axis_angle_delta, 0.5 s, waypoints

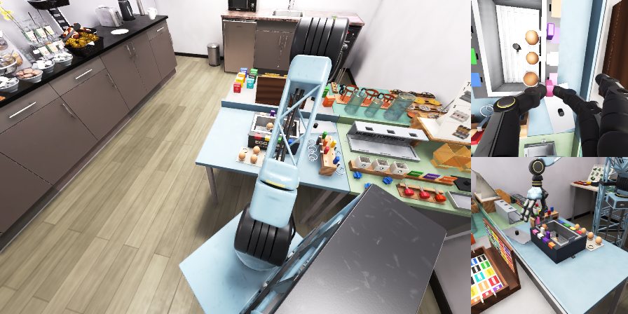R 452 -710 968, 18 -3 -98, 57 -81 13, 9, tips 0 -17 176, 30 94 176, 0 16 178, -30 94 176. Camera -1 153 1583, 48 -41 -77, -65 -76 0

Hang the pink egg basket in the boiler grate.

position: 0.0 -0.1 -1.9; rotation: -0.64 -0.25 0.73 0.3; gripper: 0.0; thumb: 0.0 1.5 -0.6; index: 0.0 0.0 0.0; middle: 0.0 -2.2 -1.0; ring: 0.0 0.0 0.0
